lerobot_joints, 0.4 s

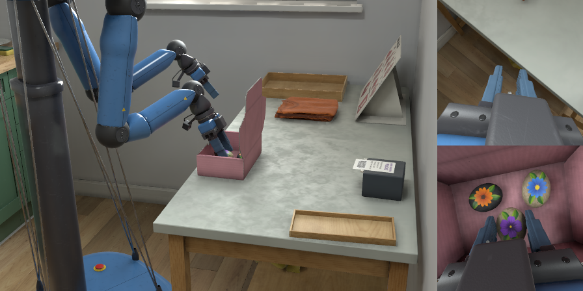R joints -4 -19 125 -24 -91 58, 367 -286 801, 25 -39 -88, -84 -54 0, 49. L joints -16 11 105 6 -80 -9, 593 47 886, 54 -26 -80, -43 -90 0, 26. Torso joints 641. Base. Camera -790 -1663 1530, 59 72 -37, 77 -64 -3
{"right_j1.pos": -4.5, "right_j2.pos": -19.4, "right_j3.pos": 124.7, "right_j4.pos": -24.4, "right_j5.pos": -91.0, "right_j6.pos": 58.4, "right_grip.pos": 52, "left_j1.pos": -15.8, "left_j2.pos": 11.0, "left_j3.pos": 105.4, "left_j4.pos": 6.1, "left_j5.pos": -79.6, "left_j6.pos": -9.1, "left_grip.pos": 28, "t1.pos": 640.8, "forward.pos": 0.0, "left.pos": 0.0, "turn_left.pos": 0.0}

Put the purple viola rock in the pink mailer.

{"right_j1.pos": -3.1, "right_j2.pos": -19.1, "right_j3.pos": 121.8, "right_j4.pos": -22.6, "right_j5.pos": -89.1, "right_j6.pos": 58.1, "right_grip.pos": 67, "left_j1.pos": -15.8, "left_j2.pos": 11.0, "left_j3.pos": 105.3, "left_j4.pos": 6.1, "left_j5.pos": -79.6, "left_j6.pos": -9.1, "left_grip.pos": 27, "t1.pos": 640.8, "forward.pos": 0.0, "left.pos": 0.0, "turn_left.pos": 0.0}
